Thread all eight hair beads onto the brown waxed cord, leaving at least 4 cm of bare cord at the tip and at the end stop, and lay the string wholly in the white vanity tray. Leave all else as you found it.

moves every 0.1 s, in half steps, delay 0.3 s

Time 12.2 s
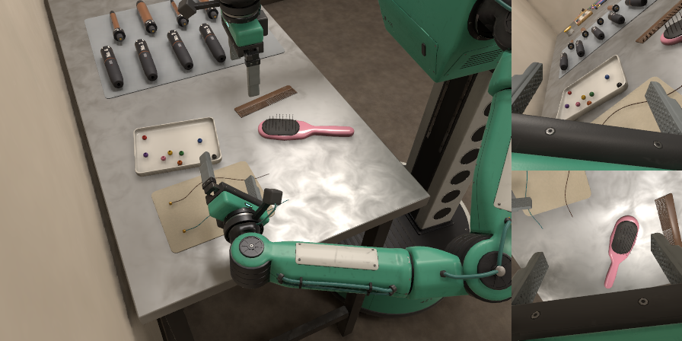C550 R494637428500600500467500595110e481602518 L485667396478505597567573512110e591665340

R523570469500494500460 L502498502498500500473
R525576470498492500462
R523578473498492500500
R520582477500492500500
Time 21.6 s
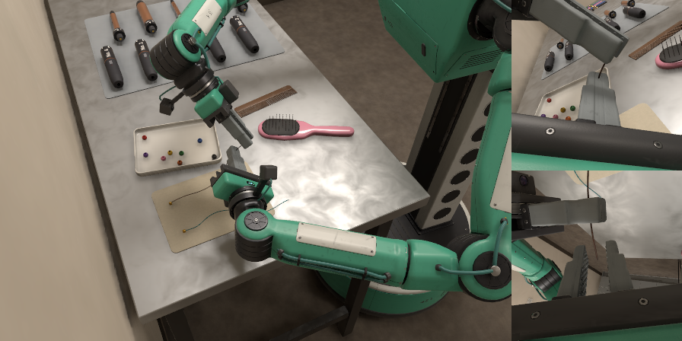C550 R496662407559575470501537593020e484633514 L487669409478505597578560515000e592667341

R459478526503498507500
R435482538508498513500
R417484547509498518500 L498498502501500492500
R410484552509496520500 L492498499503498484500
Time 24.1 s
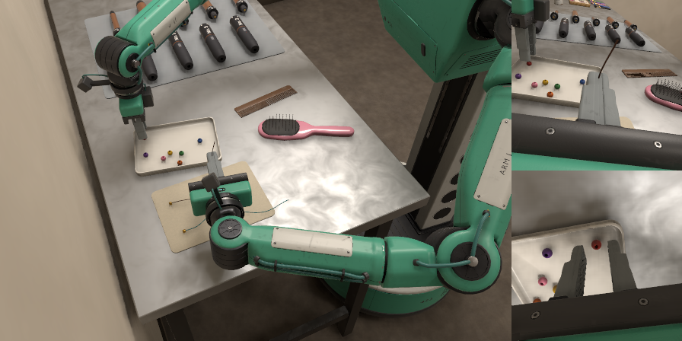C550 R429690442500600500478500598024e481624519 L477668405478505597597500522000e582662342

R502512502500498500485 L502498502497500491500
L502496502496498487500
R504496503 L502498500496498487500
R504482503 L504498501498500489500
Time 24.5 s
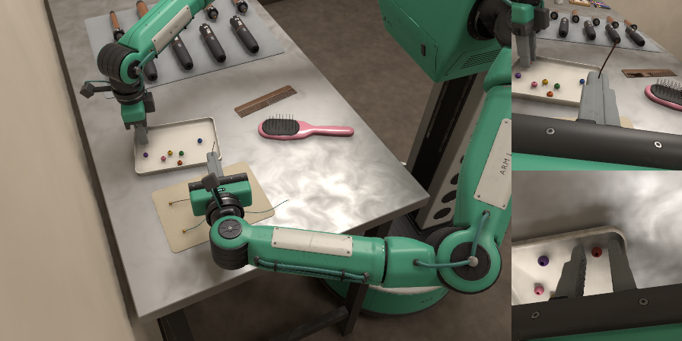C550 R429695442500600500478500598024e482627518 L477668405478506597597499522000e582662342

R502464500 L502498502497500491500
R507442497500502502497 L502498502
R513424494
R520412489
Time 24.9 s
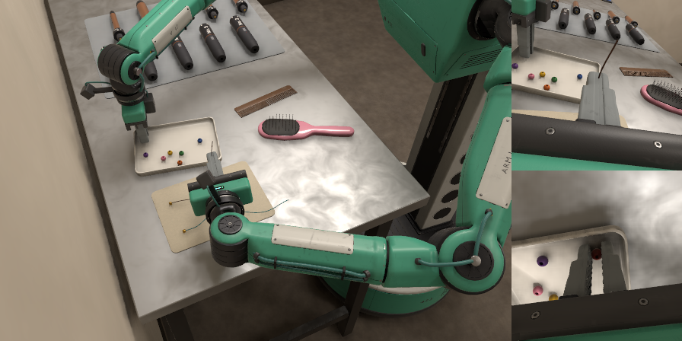C550 R429694442500600500477500597012e482626519 L477668405478510597597491523000e582660341

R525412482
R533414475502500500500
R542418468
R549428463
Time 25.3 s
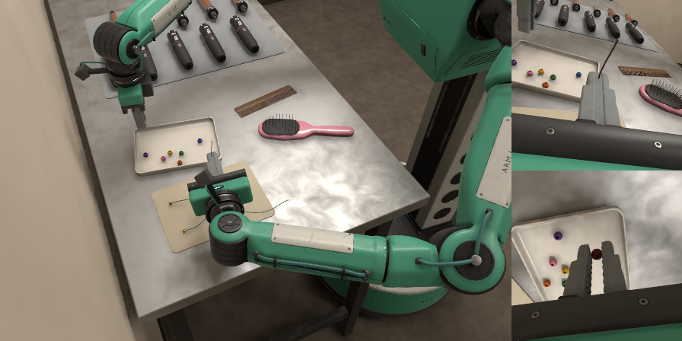C550 R432677440499600500478500598012e480616520 L477668405478511597597489523000e582659340

R556434459500500502500
R560444453
R565454450502500500500
R570464445
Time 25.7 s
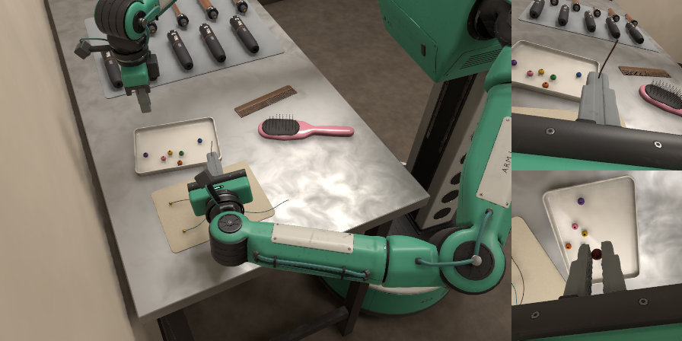C550 R440662433499600501478499598011e481610517 L477668405478511597597489523000e582659340

R570474445
R563486452500498502500
R553494460
R539498470500500500500
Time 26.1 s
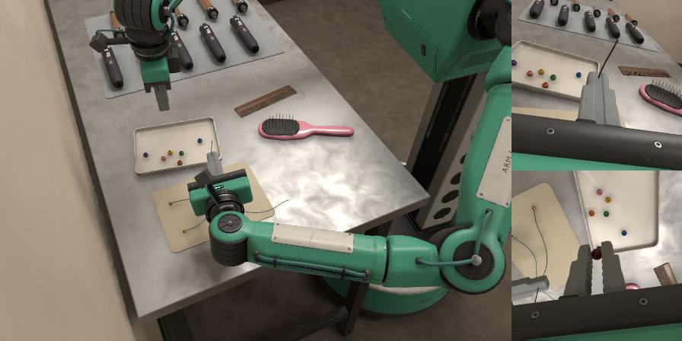C550 R454651421498600502478498598011e483604510 L477668405478511597597489523000e582659340

R527500482
R515500492
hold
hold
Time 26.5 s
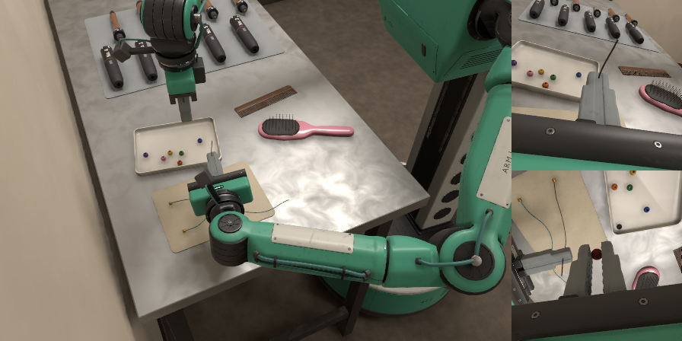C550 R466650412497600502478497597011e485603502 L477668405478511597597489523000e582659340

R515496492
R530496479
R539494470
R541492470
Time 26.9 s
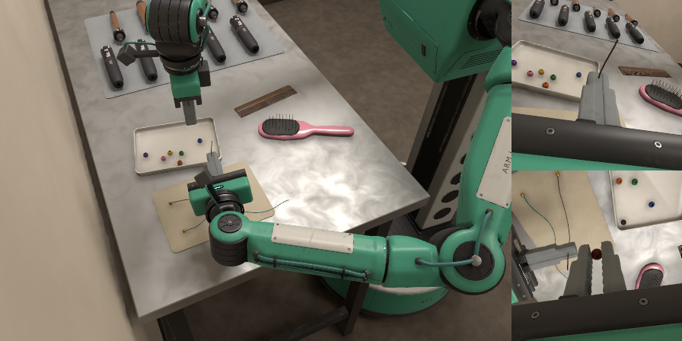C550 R468650411497600502478497597011e486603501 L477668405478511597597489523000e582659340

R536494476
R525496484
R513496494
hold
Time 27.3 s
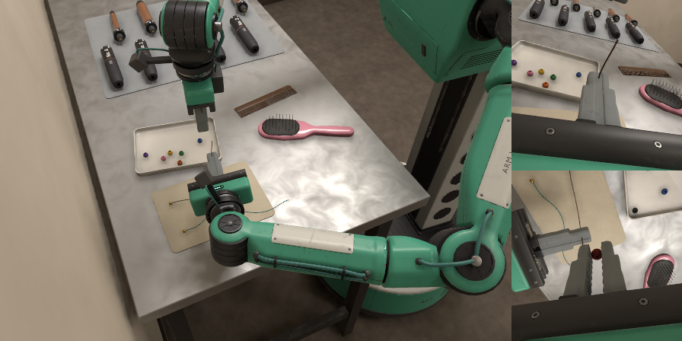C550 R475649404497600502478497597011e488603496 L477668405478511597597489523000e582659340

hold
hold
R502518502
R502536502
R500532502
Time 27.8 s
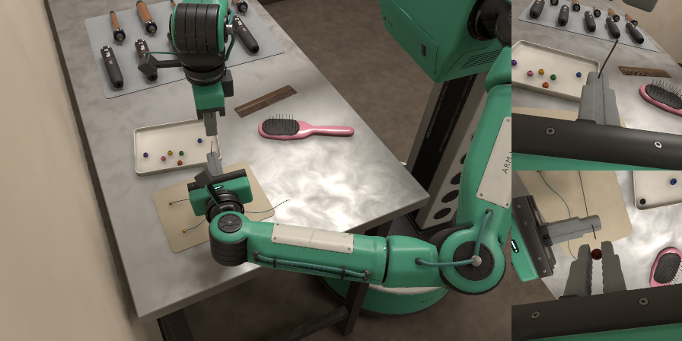C550 R478649402497600502478497597011e489602494 L477668405478511597597489523000e582659340

R500514502
R500508502
R497508504
R497512504
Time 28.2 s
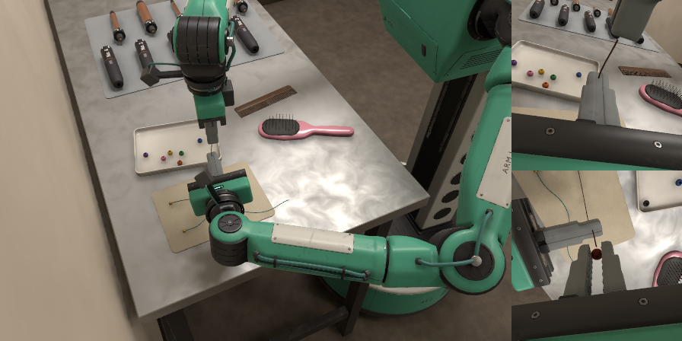C550 R478655402497600502478497597011e489606494 L477668405478511597597489523000e582659340

R500516502
R500518500
R500518500
R500510502
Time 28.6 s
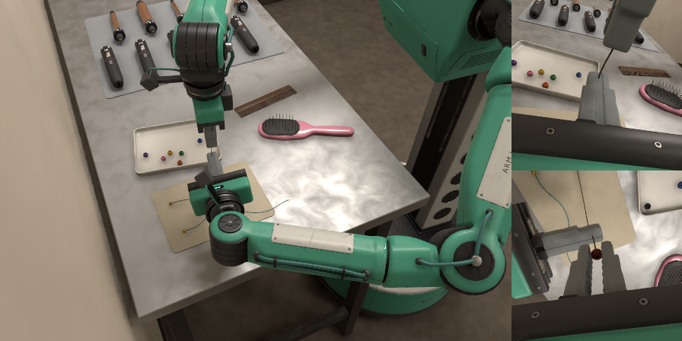C550 R478657402497600502478497597011e489607494 L477668405478511597597489523000e582659340

hold
R502498502
hold
hold
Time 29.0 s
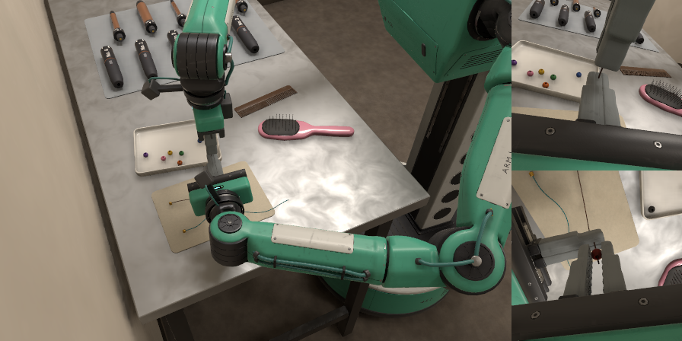C550 R477661401497600502478497597011e489609493 L477668405478511597597489523000e582659340

hold
R501498504500500500513
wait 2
R502498502
R504486503
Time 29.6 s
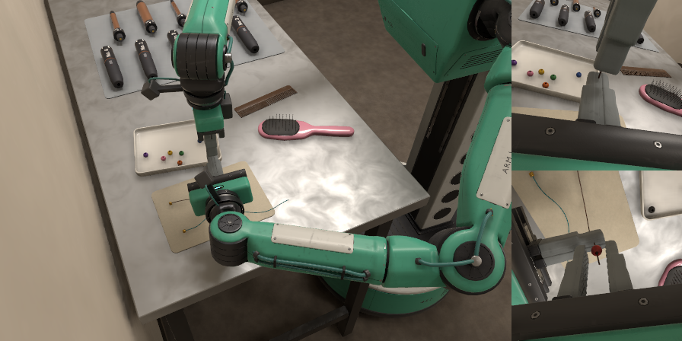C550 R477661401497600502478497597024e489609493 L477668405478511597597489523000e582659340

R507462505
R493452519
R467460541
R443478560
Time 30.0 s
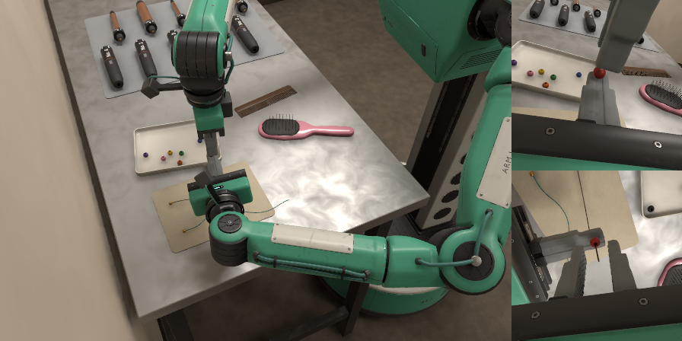C550 R478658401497600502478497597024e489607493 L477668405478511597597489523000e582659340

R430490569498500498500
R429508571
R432528570
R441550559498500500500
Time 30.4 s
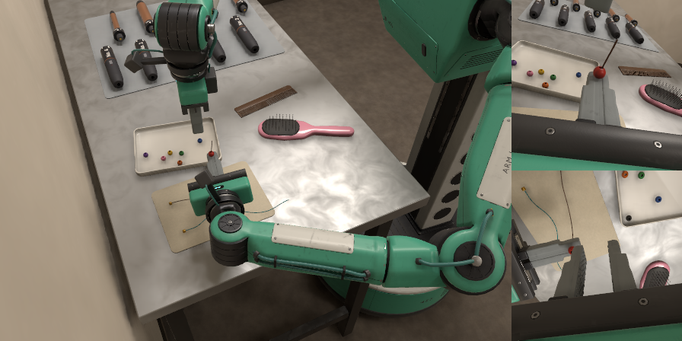C550 R466652412498600502478498597024e485604503 L477668405478511597597489523000e582659340

R449572550
R463586540
R475594530500500498500
R485592520498500498500
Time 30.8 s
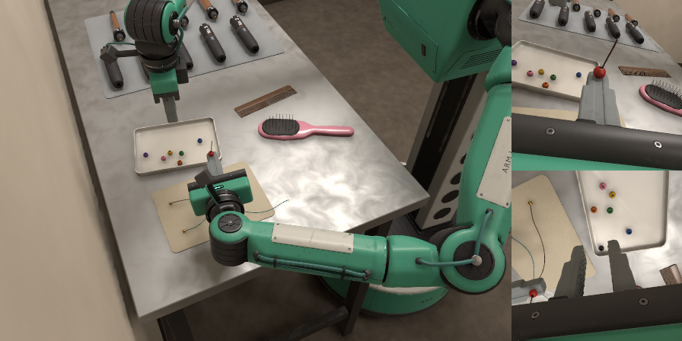C550 R454660424498600501478499597024e482608512 L477668405478511597597489523000e582659340

R492586513
R497566508
R499548504
R502528502
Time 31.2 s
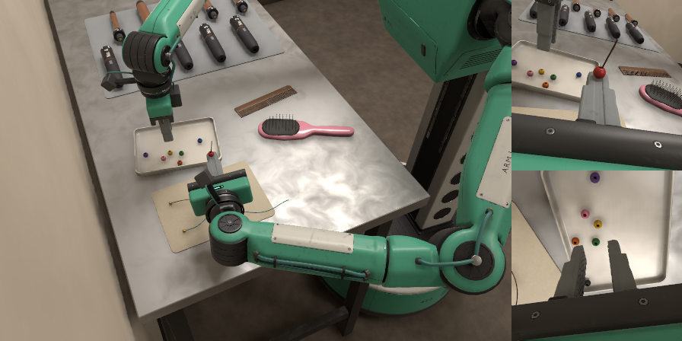C550 R448681429500600500478500597024e481619517 L477668405478511597597489523000e582659340

R502510502
hold
hold
R502510502
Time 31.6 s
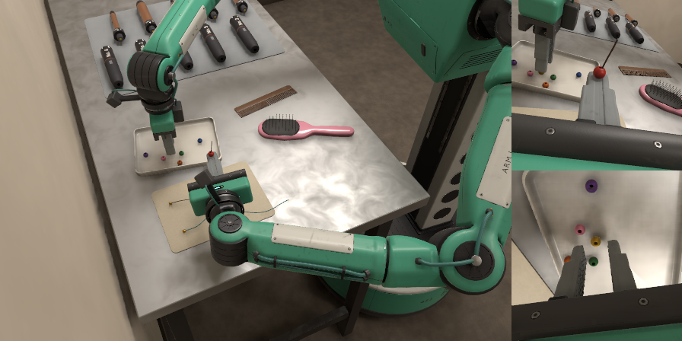C550 R448691430500600500478500597024e482624516 L477668405478511597597489523000e582659340

R500522502
R500522502
R502512502
R502504502
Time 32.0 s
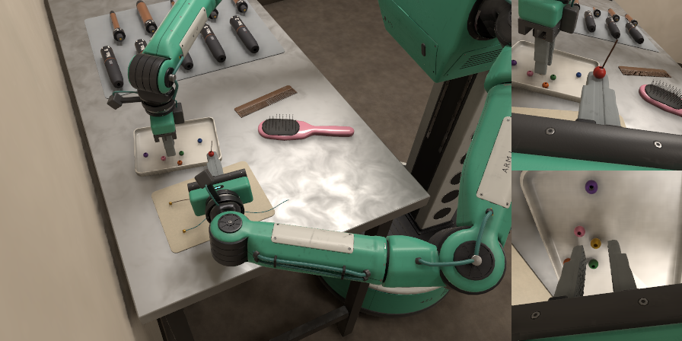C550 R448693430500600500478500597024e482625516 L477668405478511597597489523000e582659340

hold
hold
R502498502500500500485
hold
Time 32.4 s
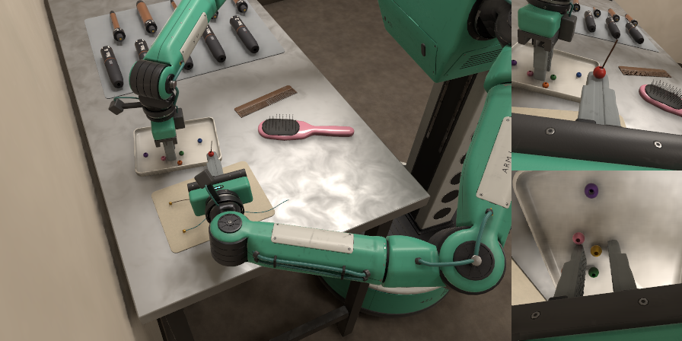C550 R447695429500600500478500597024e483627516 L477668405478511597597489523000e582659340

hold
hold
R502494502
R502480502498500500497
R504462503
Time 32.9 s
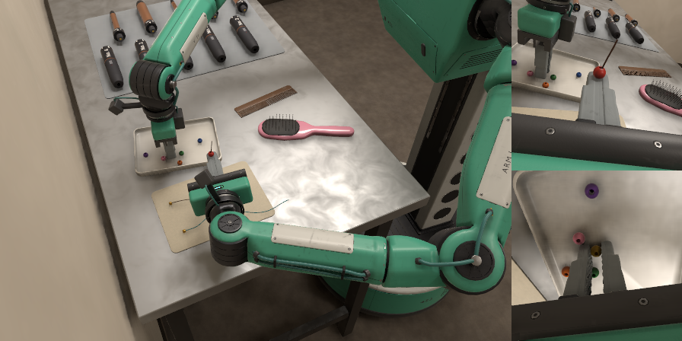C550 R447696429500600500478500597012e483627515 L477668405478511597597489523000e582659340

R506438499
R511420494500500502500
R518410487497500504500
R525408482497500504500
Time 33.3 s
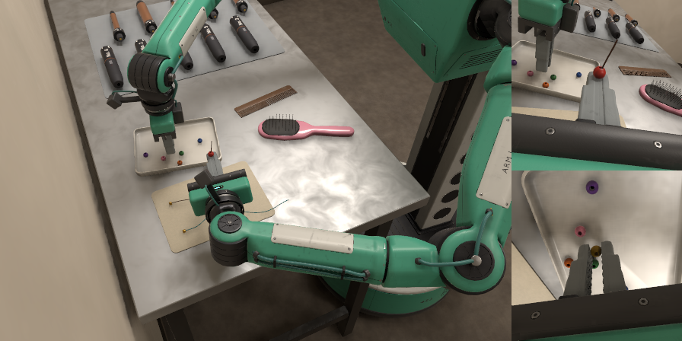C550 R448688429500600499478501597012e482623517 L477668405478511597597489523000e582659340

R533410475497500504500
R542414466497500504500
R552422458497500504500
R559432453497500504500
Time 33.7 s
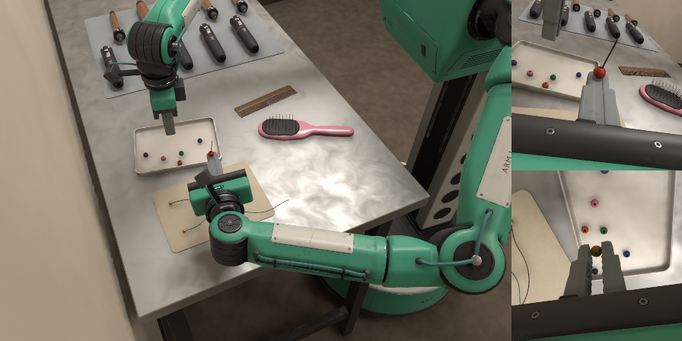C550 R452670426497600498478501597011e481615517 L477668405478511597597489523000e582659340

R563446448497500504500
R568458442497500504500
R565476448
R554490456498500502500
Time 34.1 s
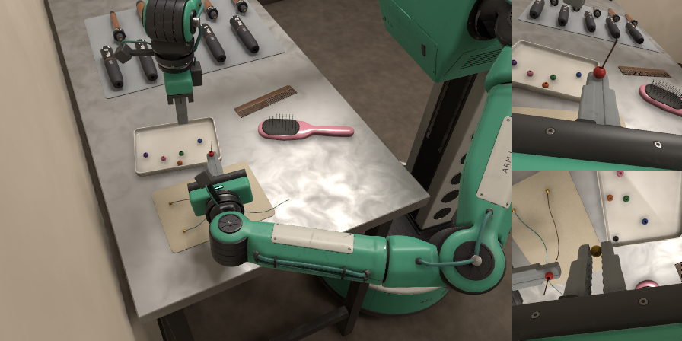C550 R466653414494600496477503597011e483605509 L477668405478511597597489523000e582659340

R540498468498500502500
R528500480
R516500490
hold
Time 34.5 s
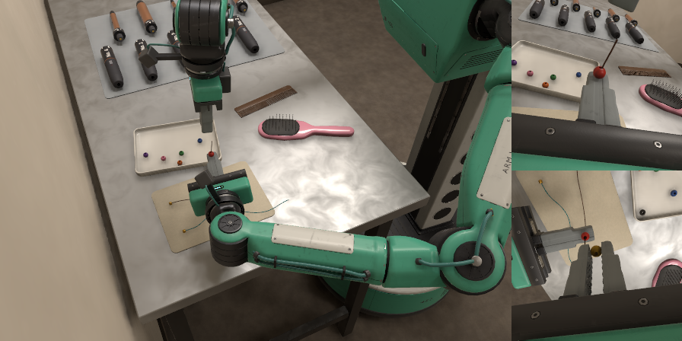C550 R477650404492600495477504597011e486603501 L477668405478511597597489523000e582659340

hold
hold
R502512502
R502522502
R500520502
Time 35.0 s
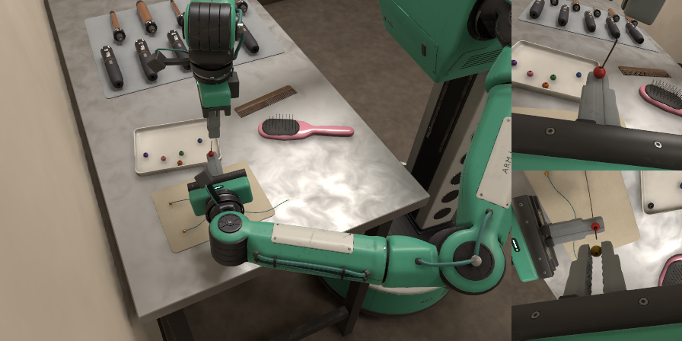C550 R479651402492600494478504597011e487603498 L477668405478511597597489523000e582659340

R498512502
R498508502
R500508502
R500512502
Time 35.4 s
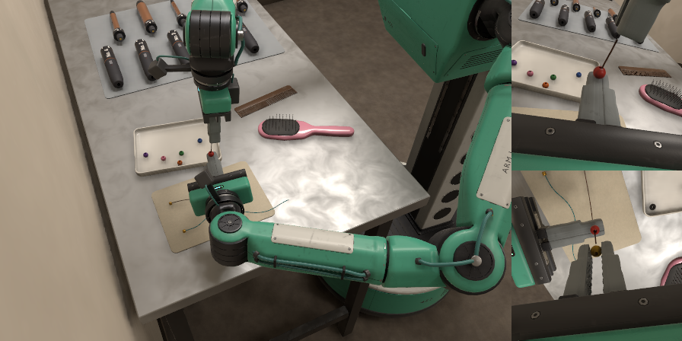C550 R479654402492600495478504597011e487605498 L477668405478511597597489523000e582659340

R500516502
R500520500
R500522500
R500514502
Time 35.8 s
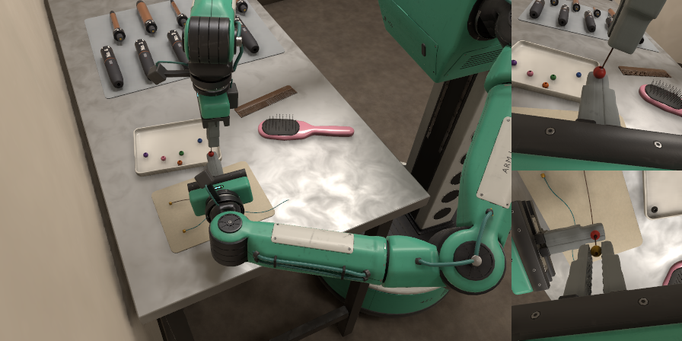C550 R478657402492600494478504597011e487607498 L477668405478511597597489523000e582659340

hold
hold
R502498502
R502498502500500500511
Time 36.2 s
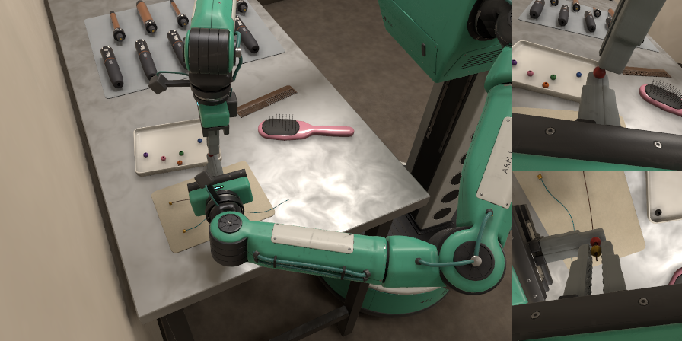C550 R478661401492600494478504597011e487609498 L477668405478511597597489523000e582659340

hold
hold
hold
R502496502
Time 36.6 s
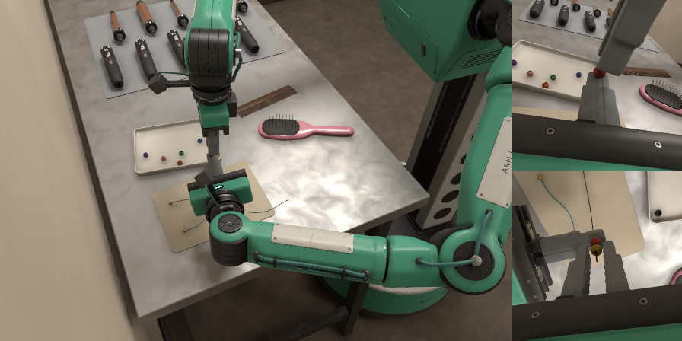C550 R478662401492600495478504597022e487609498 L477668405478511597597489523000e582659340

R500488502
R499480504500500502478
R501484504
hold
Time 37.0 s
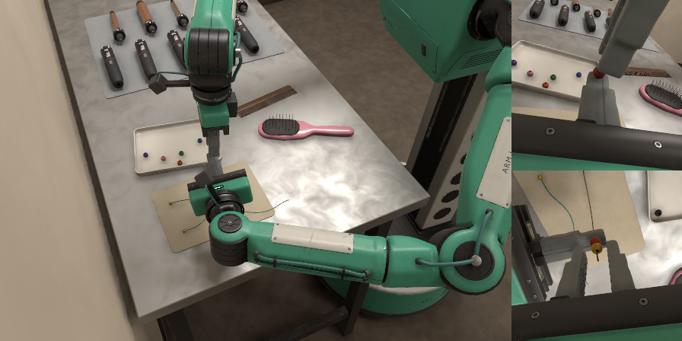C550 R478661401492600495478504597022e487609498 L477668405478511597597489523000e582659340

hold
L502498502500500500540
L502498502500500500540
L502498502500500500532
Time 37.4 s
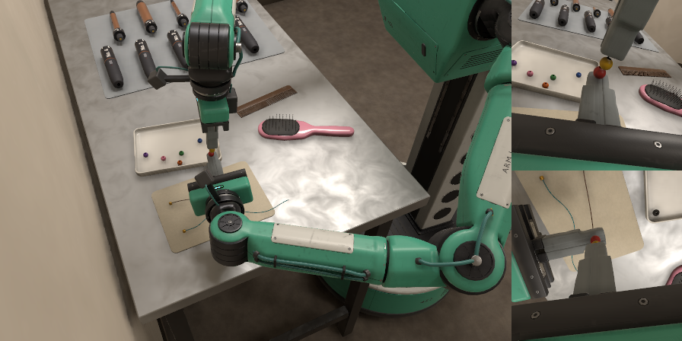C550 R478659401492599495478503597000e487607498 L477668405478511597597489523000e582659340

hold
R502498502500500498500
R499500506505500493500 L501498506501500506500
R499502508510500488500 L498498510504500513500
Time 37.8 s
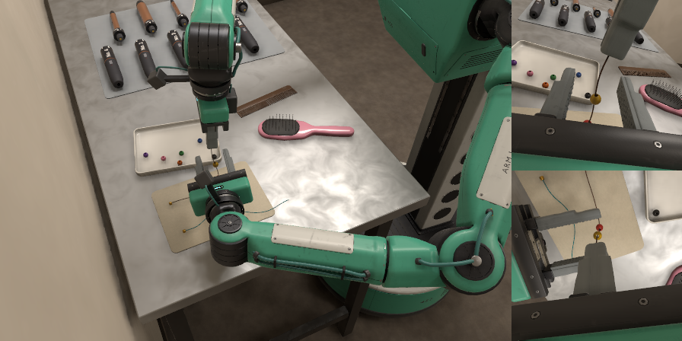C550 R478659401492600495478503597000e487607498 L477668405478511597597489523046e582659340

R501502508511500484500 L498498512503502517500
R501502508511500484500 L500498512504502515500
L500496510503500509500
R503500505503500496500
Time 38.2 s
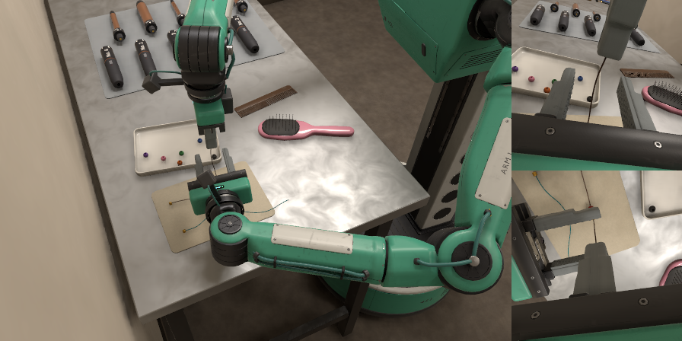C550 R477659402498600500478500597000e488608496 L477668406478508597597495523046e582661341

hold
hold
hold
hold
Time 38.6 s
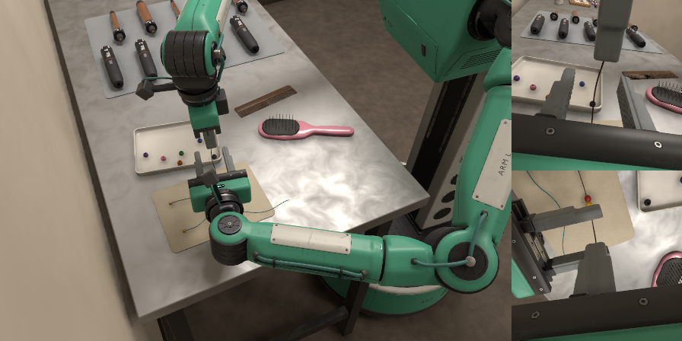C550 R477660403505600504478497597000e489609493 L476668407478505597597500522046e582663343

hold
hold
L502498502
hold
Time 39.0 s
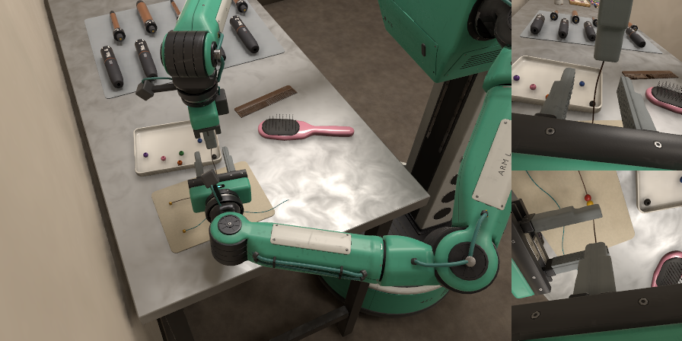C550 R477660403505600504478497597000e489609493 L476668407478505597597500523046e582663343

hold
hold
hold
L502498502500500498478
